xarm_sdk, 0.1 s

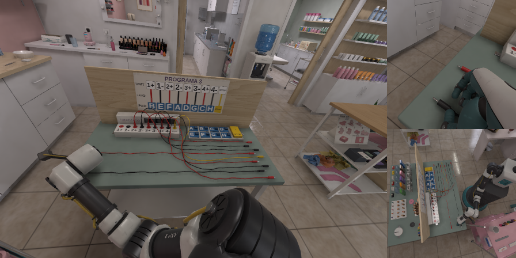R 633 -226 16, 28 29 -91, 71 -70 0, 10, tips 17 29 106, 17 65 108, 6 44 74, -10 40 66, -22 39 60. Base. Head -62 34. Camera 95 -81 574, 31 -73 -60, -88 -46 11
arm.set_servo_cartesian([633.2, -226.1, 16.4, -179.9, -23.8, 45.5])
arm.set_gripper_position(93)
arm.move_thumb(17.2, 29.0, 106.4)
arm.move_index(17.4, 65.4, 107.6)
arm.move_middle(6.3, 43.5, 74.1)
arm.move_ring(-10.2, 40.1, 66.0)
arm.move_little(-21.6, 38.7, 59.7)
base.move(0.0, 0.0, 0.0)
head.move(-62.4, 34.0)

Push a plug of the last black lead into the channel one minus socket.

arm.set_servo_cartesian([635.9, -222.6, 1.7, -180.0, -23.8, 45.5])
arm.set_gripper_position(92)
arm.move_thumb(17.4, 29.2, 106.2)
arm.move_index(17.3, 65.2, 107.5)
arm.move_middle(6.3, 43.8, 73.8)
arm.move_ring(-10.2, 40.1, 65.8)
arm.move_little(-21.3, 38.7, 59.8)
